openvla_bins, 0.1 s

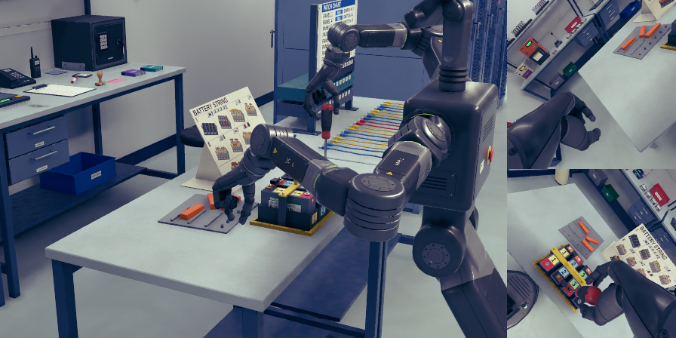R 211 -163 2042, 30 92 24, -93 23 28, 41, tips 14 19 124, 23 73 125, 6 77 125, -10 42 59, -22 41 54. L -38 106 1563, 0 95 31, 81 18 -55, 6, tips 16 -32 124, 16 -62 126, 6 -43 74, -10 -40 66, -22 -39 59. Base. Camera 792, 0 -95 -31

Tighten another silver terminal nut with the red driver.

128 128 128 128 88 114 102 128 128 128 128 128 128 128 128 128 128 128 128 128 128 128 128 128 128 128 128 128 16 128 128 128 128 128 128 128 128 128 128 128 128 128 128 128 128 128 128
